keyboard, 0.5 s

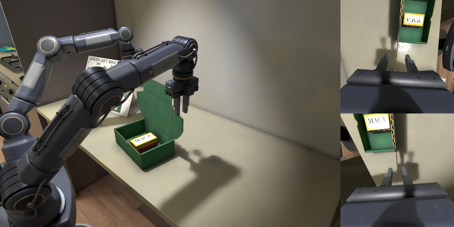R 31 373 733, -4 100 4, 80 1 60, 26. L -166 370 999, 15 97 -21, -80 0 -59, 46. Base. Camera 599, -1 46 89, 100 2 0

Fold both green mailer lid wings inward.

R> a1 f30 s1 x15 L> d3 f29 s5 x33
